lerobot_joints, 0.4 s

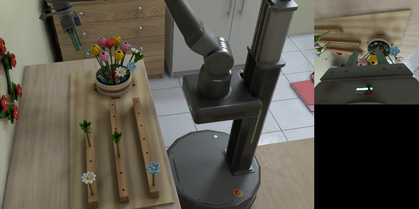R joints 10 44 48 16 102 -9, 618 -96 248, -20 31 -93, -2 -95 -31, 53. Torso joints 436. Base. Camera 505 1095 1030, -12 -71 -69, -98 17 0
{"j1.pos": 9.5, "j2.pos": 44.1, "j3.pos": 48.4, "j4.pos": 16.2, "j5.pos": 102.1, "j6.pos": -9.1, "grip.pos": 49, "t1.pos": 436.2, "forward.pos": 0.0, "left.pos": 0.0, "turn_left.pos": 0.0}

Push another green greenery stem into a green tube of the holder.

{"j1.pos": -1.3, "j2.pos": 39.3, "j3.pos": 56.5, "j4.pos": 14.5, "j5.pos": 90.6, "j6.pos": -3.8, "grip.pos": 49, "t1.pos": 436.2, "forward.pos": 0.0, "left.pos": -0.1, "turn_left.pos": 0.0}
